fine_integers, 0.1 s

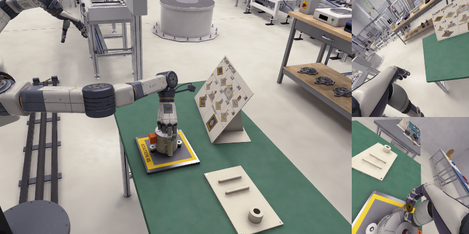R 529 -562 993, 0 0 -100, -62 -78 0, 18, tips 14 29 124, 24 62 125, 6 62 125, -10 43 56, -22 42 51. L 496 86 1226, 0 0 -100, -100 0 0, 96, tips 15 12 123, 21 -106 124, 4 -106 125, -13 -107 122, -28 -104 102. Camera -127 -1220 1714, 60 58 -56, 71 -70 4
52913,-56192,99323,-29646,10353,-20,1826,1445,2881,12421,2398,6212,12479,583,6203,12517,-1041,4309,5583,-2190,4157,5067,49559,8552,122565,22221,-22196,3,9600,1507,1199,12309,2108,-10565,12423,401,-10619,12530,-1251,-10689,12154,-2812,-10438,10221

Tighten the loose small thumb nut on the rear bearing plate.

52878,-56228,99342,-29738,10075,-18,423,1496,3183,12321,2349,6068,12384,584,6055,12420,-1064,4337,5573,-2141,4137,5119,49559,8568,122561,22231,-22182,2,9600,1507,1199,12309,2107,-10565,12424,401,-10619,12530,-1251,-10689,12155,-2812,-10438,10221
